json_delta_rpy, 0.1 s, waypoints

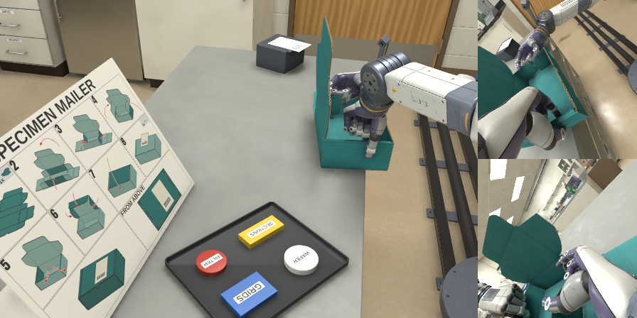R 595 -41 853, -5 100 3, 100 5 -4, 41, tips 16 8 125, 17 85 125, 6 44 73, -10 40 65, -21 39 59. L 528 159 825, -3 14 -99, -25 96 15, 8, tips 15 -30 123, 16 -61 123, 6 -44 64, -10 -41 57, -22 -41 52. Base. Camera 563 1031 1374, 23 -79 -57, -96 -28 0

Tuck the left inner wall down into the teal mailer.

{"right": {"position": {"x": 1.9, "y": 0.3, "z": -5.1}, "rotation": {"roll": 0.0, "pitch": 0.4, "yaw": 0.1}, "thumb": {"thumb_x": -1.3, "thumb_y": -0.2, "thumb_z": -0.1}, "index": {"index_x": -2.1, "index_y": 0.8, "index_z": -0.3}, "middle": {"middle_x": 0.0, "middle_y": 0.1, "middle_z": -1.5}, "ring": {"ring_x": -0.1, "ring_y": -0.1, "ring_z": -0.8}, "little": {"little_x": 0.2, "little_y": 0.0, "little_z": 0.1}}, "left": {"position": {"x": -0.4, "y": 5.1, "z": -8.1}, "rotation": {"roll": 0.1, "pitch": 0.3, "yaw": 0.1}, "grip": 0.00, "thumb": {"thumb_x": 3.6, "thumb_y": -27.4, "thumb_z": -10.9}, "index": {"index_x": 4.9, "index_y": 24.9, "index_z": -10.9}, "middle": {"middle_x": 0.0, "middle_y": -0.5, "middle_z": -0.2}, "ring": {"ring_x": -0.6, "ring_y": -1.1, "ring_z": -0.6}, "little": {"little_x": 0.5, "little_y": 0.5, "little_z": 0.4}}, "base": {"forward": -0.1, "left": 0.0, "turn_left": 0.0}}
